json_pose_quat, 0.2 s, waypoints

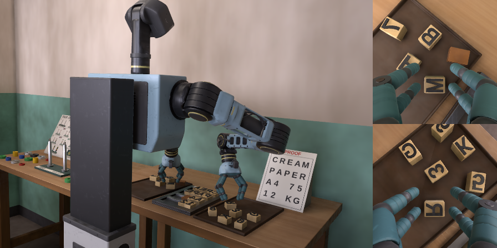R 383 -180 57, -27 -30 -91, -74 68 0, 47, tips 19 -32 131, 19 31 131, -19 31 131, -19 -32 131. L 436 169 52, 33 24 -91, 59 -80 0, 46, tips 19 31 131, 19 -31 131, -19 -31 131, -19 31 131. Base. Camera -718 -772 484, 79 60 -12, 60 -80 4
{"right": {"position": [0.383, -0.180, 0.057], "rotation": [0.189, 0.393, -0.896, 0.084], "gripper": 0.047, "thumb": [0.019, -0.032, 0.131], "index": [0.019, 0.031, 0.131], "middle": [-0.019, 0.031, 0.131], "ring": [-0.019, -0.032, 0.131]}, "left": {"position": [0.436, 0.169, 0.052], "rotation": [0.066, -0.929, -0.305, -0.199], "gripper": 0.046, "thumb": [0.019, 0.031, 0.131], "index": [0.019, -0.031, 0.131], "middle": [-0.019, -0.031, 0.131], "ring": [-0.019, 0.031, 0.131]}, "base": [0.000, 0.000, 0.000]}

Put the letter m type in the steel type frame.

{"right": {"thumb": [0.019, -0.031, 0.131], "index": [0.019, 0.032, 0.131], "middle": [-0.019, 0.030, 0.131]}, "left": {"position": [0.437, 0.170, 0.039], "rotation": [0.067, -0.928, -0.309, -0.198], "gripper": 0.047, "index": [0.019, -0.032, 0.131]}}
